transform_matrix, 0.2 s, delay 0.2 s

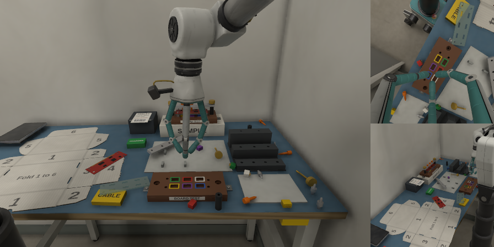R 245 -377 147, 3 7 -100, 100 7 3, 16, tips 0 -15 199, 12 7 199, -12 7 199. Base. Camera -220 -435 435, 91 11 -41, 10 -99 -4
matrix: -0.070 0.997 0.028 0.245 0.995 0.068 0.067 -0.377 0.065 0.032 -0.997 0.147; gripper: 0.016; thumb: 0.000 -0.015 0.199; index: 0.012 0.007 0.199; middle: -0.012 0.007 0.199
base: 0.000 0.000 0.000

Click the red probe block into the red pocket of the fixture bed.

matrix: -0.071 0.997 0.034 0.236 0.994 0.068 0.080 -0.378 0.078 0.040 -0.996 0.142; gripper: 0.021; thumb: 0.000 -0.016 0.200; index: 0.015 0.009 0.200; middle: -0.014 0.009 0.200
